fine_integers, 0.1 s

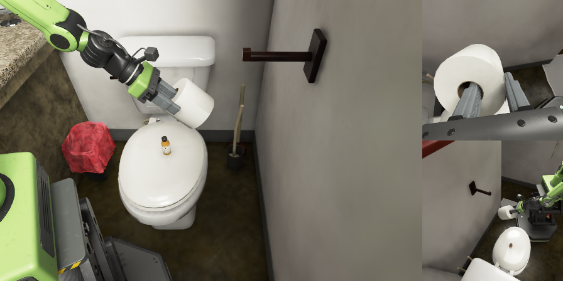R 221 -424 827, -33 -64 -69, -89 46 -1, 40. Camera -343 -255 1276, 63 -31 -72, -45 -89 -1
22109,-42423,82673,12404,-20541,5387,3996

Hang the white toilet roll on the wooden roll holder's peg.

21007,-44144,87952,11533,-19106,6280,3856
